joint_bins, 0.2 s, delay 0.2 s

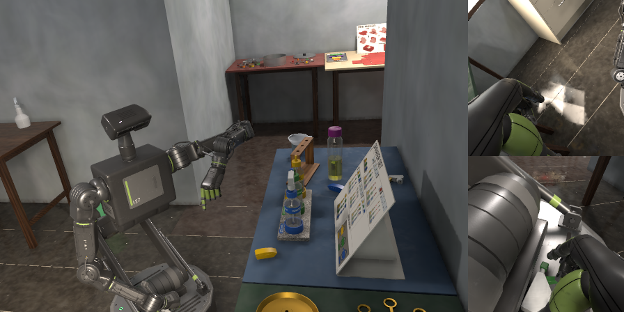R joints 0 16 -54 65 70 -52 -67, 103 -18 274, -47 3 -88, 6 100 0, 66, tips 15 -9 124, 15 99 126, 6 44 74, -10 40 66, -22 39 59. L joints 114 67 -94 126 117 -63 -13, 345 158 860, 0 0 -100, -30 95 0, 64, tips 15 7 125, 15 -100 125, 6 -44 74, -10 -40 66, -22 -39 59. Torso joints 185. Base. Camera 1461 -584 1642, -72 56 -41, 65 75 -11

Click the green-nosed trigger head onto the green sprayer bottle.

128 127 128 124 129 129 125 174 128 128 128 128 128 128 128 128 128 128 128 128 128 128 128 128 128 128 128 128 128 128 168 128 128 128 128 128 128 128 128 128 128 128 128 128 128 128 128 128 128 128
